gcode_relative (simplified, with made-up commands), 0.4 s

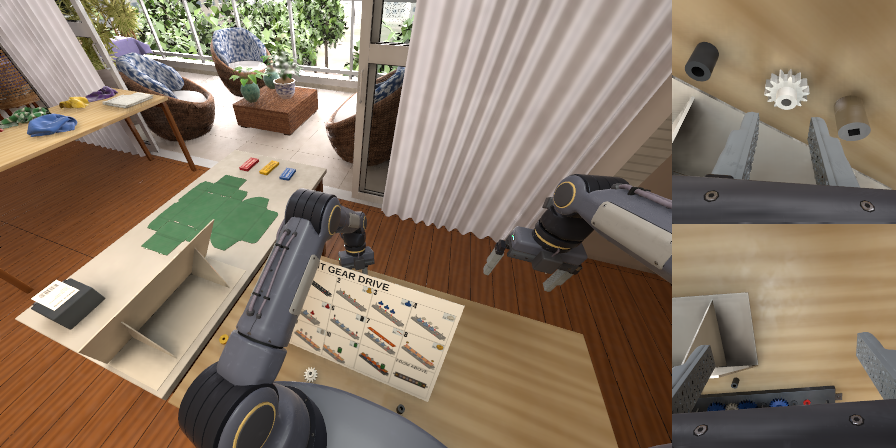R 481 -239 1121, 0 0 -100, 0 -100 0, 110. L 522 121 835, -34 -23 -91, 56 -83 0, 38. Base. Camera 51 28 1598, 66 25 -71, 35 -94 0

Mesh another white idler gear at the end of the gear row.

T2 G91 G1 X0.3 Y-0.5 Z-2.7 A0.2 B0.1 C-0.1 S37.8
